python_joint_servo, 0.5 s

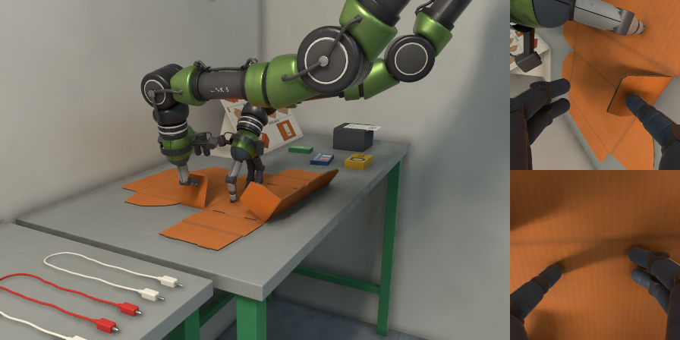R joints -19 26 54 39 -68 96, 601 17 19, 8 -1 -100, 0 -100 1, 72, tips 0 -44 144, 12 43 146, -12 46 145. L joints 2 30 56 12 -85 -80, 668 106 98, 17 -77 -61, -13 60 -79, 58, tips 0 41 146, 12 -34 146, -12 -34 146. Torso joints 710. Base. Camera 39 954 387, 47 -84 -28, -87 -49 -1
right.servo_j([-0.324, 0.461, 0.949, 0.684, -1.185, 1.672])
right.gripper.move(0.072)
right.move_thumb(0.000, -0.044, 0.144)
right.move_index(0.012, 0.043, 0.146)
right.move_middle(-0.012, 0.046, 0.145)
left.servo_j([0.026, 0.529, 0.986, 0.208, -1.478, -1.402])
left.gripper.move(0.058)
left.move_thumb(0.000, 0.041, 0.146)
left.move_index(0.012, -0.034, 0.146)
left.move_middle(-0.012, -0.034, 0.146)
torso.move(0.710)
base.move(0.000, 0.000, 0.000)

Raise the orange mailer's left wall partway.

right.servo_j([-0.326, 0.466, 0.884, 0.684, -1.148, 1.640])
right.gripper.move(0.071)
right.move_thumb(0.000, -0.044, 0.146)
right.move_index(0.012, 0.044, 0.147)
right.move_middle(-0.012, 0.043, 0.147)
left.servo_j([0.263, 0.440, 1.099, 0.234, -1.555, -1.629])
left.gripper.move(0.053)
left.move_thumb(0.000, 0.035, 0.146)
torso.move(0.708)
base.move(0.000, 0.000, 0.001)
